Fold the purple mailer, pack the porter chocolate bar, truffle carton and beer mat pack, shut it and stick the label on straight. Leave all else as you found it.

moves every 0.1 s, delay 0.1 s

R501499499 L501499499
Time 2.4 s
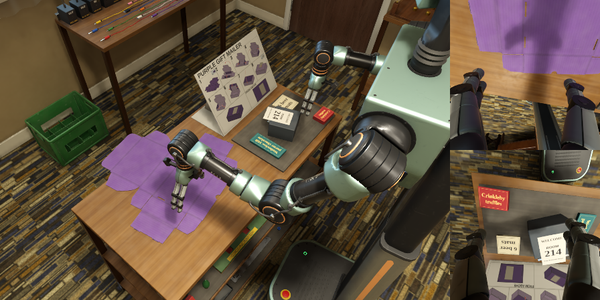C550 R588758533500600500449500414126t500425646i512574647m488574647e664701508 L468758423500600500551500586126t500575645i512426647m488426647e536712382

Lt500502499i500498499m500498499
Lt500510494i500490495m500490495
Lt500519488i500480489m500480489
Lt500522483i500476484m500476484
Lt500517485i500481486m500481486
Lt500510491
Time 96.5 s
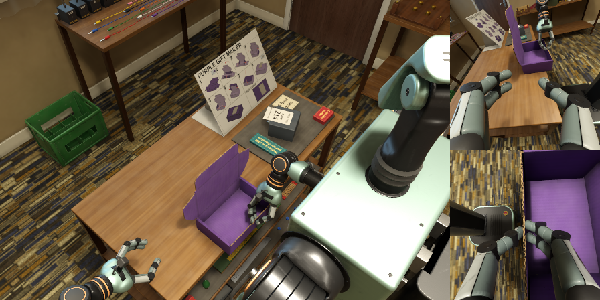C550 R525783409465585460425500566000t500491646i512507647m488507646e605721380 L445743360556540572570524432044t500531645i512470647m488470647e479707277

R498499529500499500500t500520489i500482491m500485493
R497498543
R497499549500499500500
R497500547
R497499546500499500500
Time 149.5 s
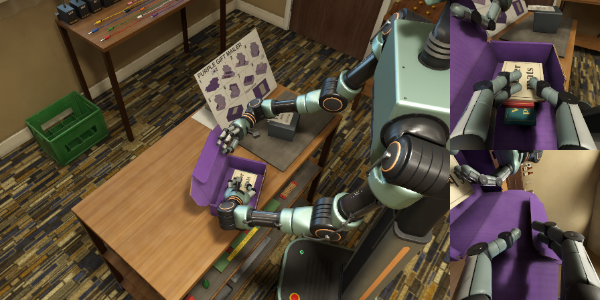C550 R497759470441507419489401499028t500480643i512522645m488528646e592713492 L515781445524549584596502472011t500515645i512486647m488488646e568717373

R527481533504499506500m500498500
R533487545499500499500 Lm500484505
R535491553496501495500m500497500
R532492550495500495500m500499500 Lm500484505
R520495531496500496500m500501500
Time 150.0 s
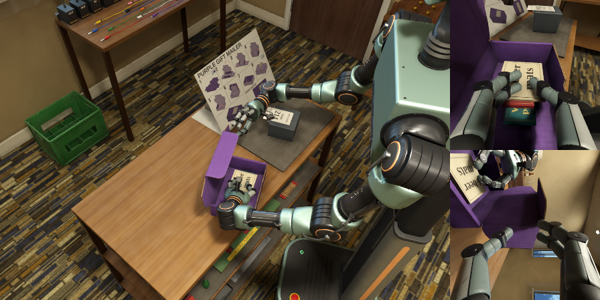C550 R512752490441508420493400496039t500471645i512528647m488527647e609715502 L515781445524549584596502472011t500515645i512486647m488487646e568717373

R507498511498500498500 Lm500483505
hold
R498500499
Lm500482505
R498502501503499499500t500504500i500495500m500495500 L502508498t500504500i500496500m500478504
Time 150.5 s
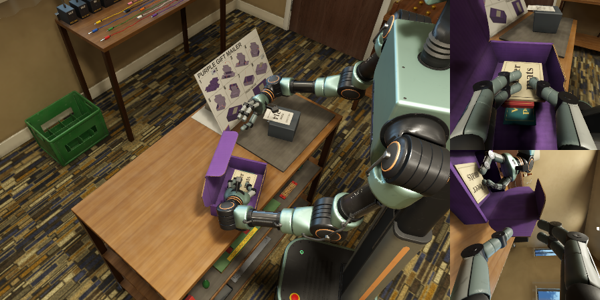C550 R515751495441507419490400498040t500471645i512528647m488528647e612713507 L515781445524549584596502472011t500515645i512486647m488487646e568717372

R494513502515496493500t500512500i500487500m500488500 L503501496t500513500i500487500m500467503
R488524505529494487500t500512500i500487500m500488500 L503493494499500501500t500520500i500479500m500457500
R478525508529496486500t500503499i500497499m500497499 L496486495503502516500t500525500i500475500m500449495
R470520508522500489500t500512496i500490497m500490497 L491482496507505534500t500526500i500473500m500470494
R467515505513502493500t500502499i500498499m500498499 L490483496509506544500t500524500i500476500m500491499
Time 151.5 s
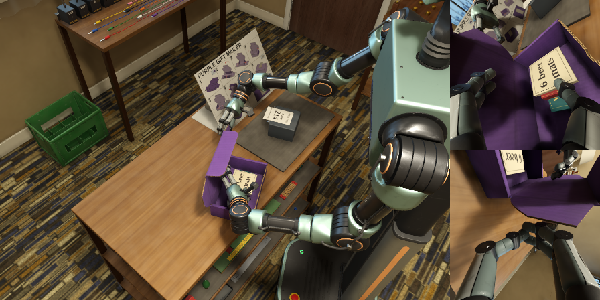C550 R495766492458548423477412458000t500498639i512504642m488504642e586706504 L507772443495541591559575470097t500557646i512444647m488442646e582720367

R515498492497500502500m500509504 L494510501m500501500
R523497492497500502500 Lt500507499
R528497490495500503500 Lt500511499
R526497488492500504500i500502500 Lt500513498
R524498483490499505500 L499505500t500515498
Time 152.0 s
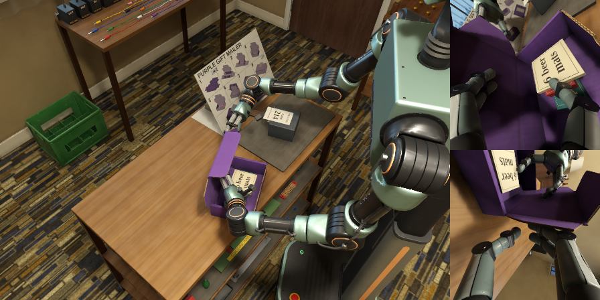C550 R504764487456541420481409464011t500485645i512513647m488514646e594711502 L505773443494540592557577470088t500549646i512444647m488445647e578720368

R520497478489498505500i500503500 Lt500516498
R513494474490497505500i500504501 Lt500518498m500497500
R506493471490497505500 Lt500519498
R496493472491498504500i500505502 Lt500520497m500497500
R488494474492499504500i500505502 Lt500521497m500497500
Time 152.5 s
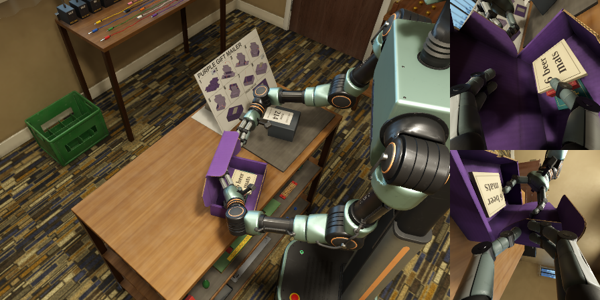C550 R511761476456522413490403480011t500485646i512514646m488513645e602715498 L504773443494540592557576471090t500551646i512444647m488444647e578720368

R480497479494500503500i500500501m500503502 Lt500522497
R474500485497500502500i500498500 Lt500523496m500499500
R472500491499501501500i500498499m500504502 Lt500523496m500501500
R473499495 Lt500523495
R482499499m500503502 Lt500524495
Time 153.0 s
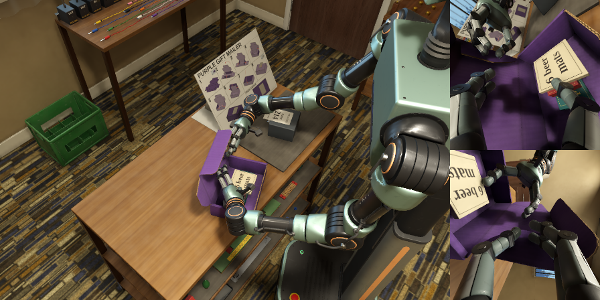C550 R500760468455514412494401487012t500485646i512514647m488513646e590712493 L504772444494540592558576471094t500554646i512444647m488442647e577720368

R494499500 Lt500524494
R515499503m500502501 Lt500525494
R533499507 Lt500526493
R537499519502500498500
R530498532505501497500 Lt500526493
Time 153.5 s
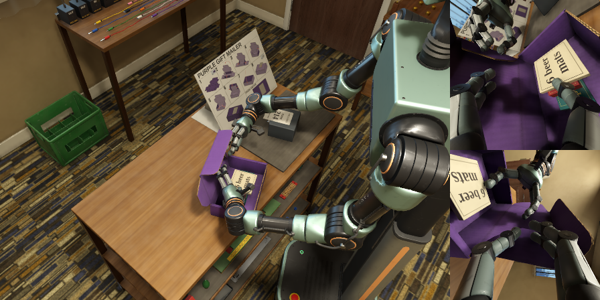C550 R505760469455515412494401487013t500485646i512514646m488516648e594713494 L504772444494539592558576471095t500555646i512444647m488442647e577720368

R527497544507503496500m500499499 Lt500527493
R527497545508505495500m500498499
R519498531506504497500 Lt500527492
R508498513503502499500 Lt500527492
R500499501 Lt500528492
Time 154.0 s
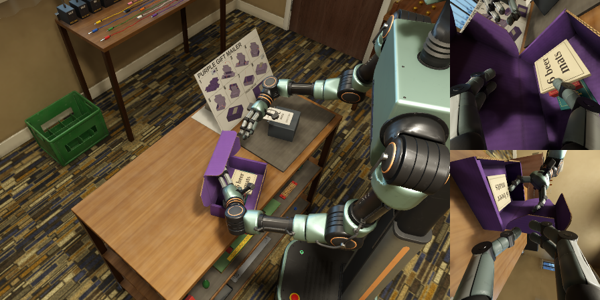C550 R518759488452527417486404476012t500485646i512514646m488515647e612715504 L504772444494539592557577471096t500556646i512444647m488443647e577720368

hold
Lt500528492
hold
R499500500
R498501501 Lt500529491
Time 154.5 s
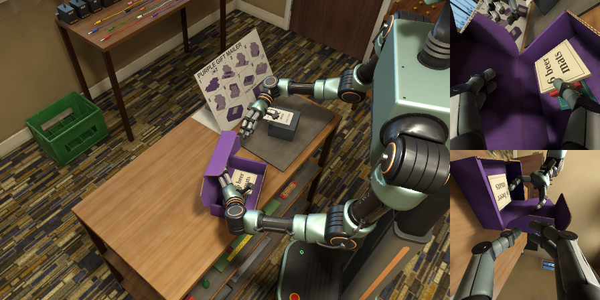C550 R517759488452528417486404476012t500485646i512514646m488515647e612714504 L504772444494539592558577471096t500557646i512444647m488443647e577720368

hold
hold
Lt500529491
Lm500499499
R503500497499503497500t500495500i500505500m500505500 L506509496t500511498i500504500m500504500
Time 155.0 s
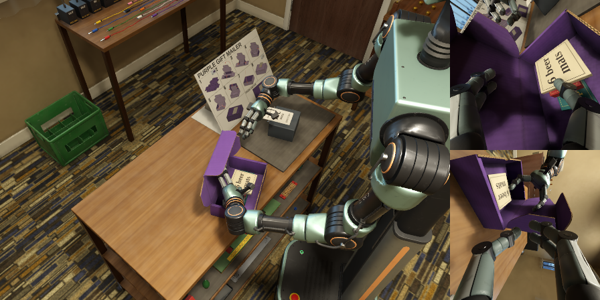C550 R517760488452528417486404476012t500485646i512514646m488515647e611714504 L504772444494539592558577471096t500557645i512444647m488444647e577720368

R514501486493512486500t500486500i500513500m500513500 L513501492t500494500i500511500m500512500
R527502474487522475500t500479500i500521500m500521500 L520492488499500500500t500492500m500512500
R535501465484528469500t500475500i500525500m500525500 L524483479499496490500t500492500i500511500m500512500
R536499462483529469500t500474500i500527500m500527500 L523479469498491476500t500492500i500511499m500512500
R521500458486523476500t500477500i500524500m500523500 L520483461497486465500t500493500i500511499m500512500
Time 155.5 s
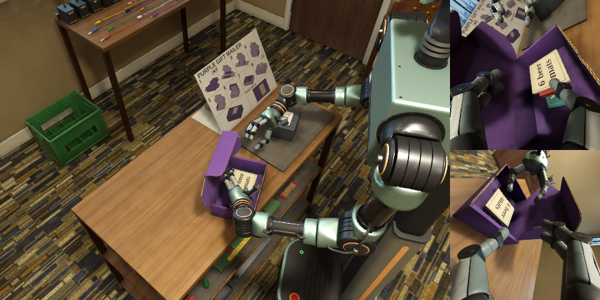C550 R527761478438534429450413502060t500461646i512537647m488538647e632717498 L510768438494542591566570472075t500548645i512456647m488457647e586721364

R501502452491514485500m500515499 L517485458496483458500t500493500i500512500m500512500
R483504451496506494500 L512488458497486461500t500492500i500512500m500512500
R476507453 L506489461498491473500t500488500i500512500m500512500
R471512461500500499500 L498491464499499492500t500488500i500512500m500512500
R467517475 L489493470500509514500t500488500i500512500m500512500
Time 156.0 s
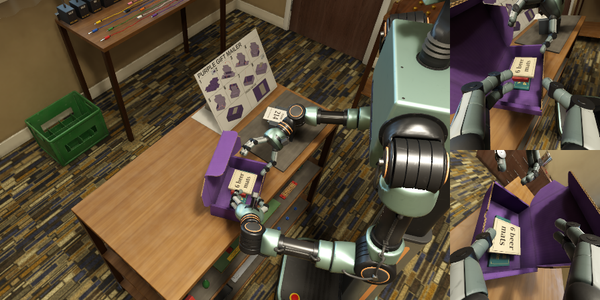C550 R523763455432538437437426523098t500442646i512557647m488557647e638719473 L517761417501549587597519488043t500535645i512474646m488475647e592720346

R466520487 L482495473501517531500t500488500i500510500m500505500
R471519495 L477496477502521541500t500488500i500505500m500505500
R477518498 L474497477503523545500i500501500m500501500
R483516500 L474497477503523545500t500494498i500507498m500509498
R490512500 L475497476503523546500t500497500i500502500m500502500
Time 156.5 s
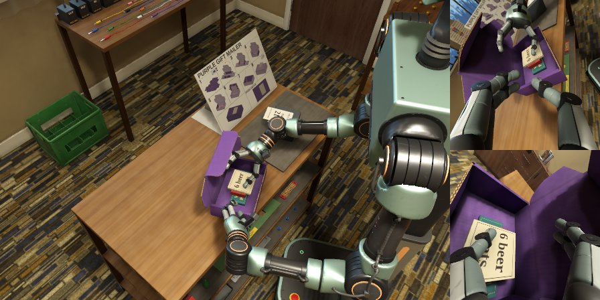C550 R508773449433538436437426523095t500445646i512557647m488557647e620721468 L506759403501547589560571462017t500519645i512484647m488484647e583717334

R496509501 L475497477502523546500t500494498i500504498m500505498
Rt500490499 L480498483501518536500t500485494i500510496m500510496
Rt500488498 L488499492501510519500t500499500i500500501m500499500
Rt500485498m500501500 Lt500497499i500503499m500503499
Rt500484498 L500500501t500507504i500494503m500493503
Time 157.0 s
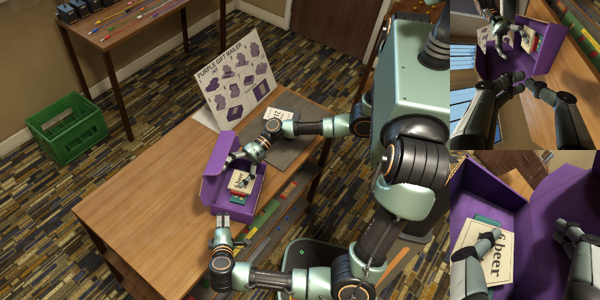C550 R506774449433538436436427523089t500451646i512557647m488556646e615721469 L496758395501543590500590457001t500510642i512491645m488492644e572713330

Rt500482498
Rt500481497 Li500495502
Rt500479497m500502500
Rt500478497 L499500502m500499500
Rt500477496m500503500 L498501502
